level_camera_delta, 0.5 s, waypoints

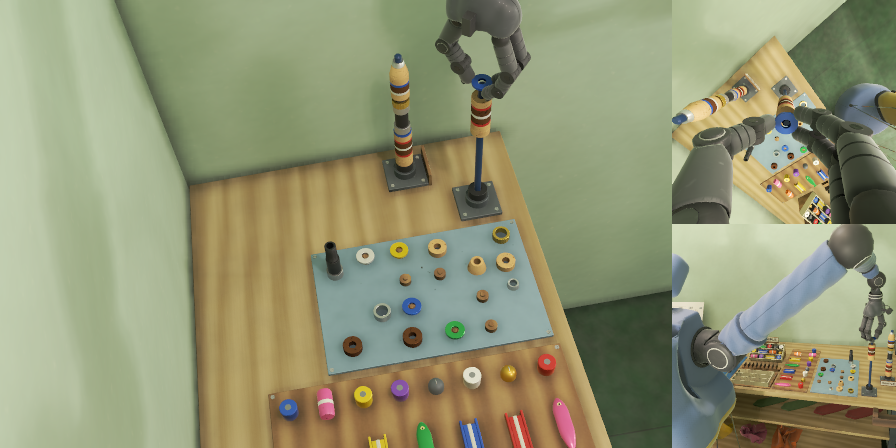R 126 916 945, 0 100 0, 83 0 -56, 21, tips 0 -22 175, 15 21 177, -15 22 178. Base. Camera 1220, -9 80 60, 99 11 0

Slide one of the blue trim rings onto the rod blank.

R501526499500500500485t500505498i500497499m500496499 B500500500
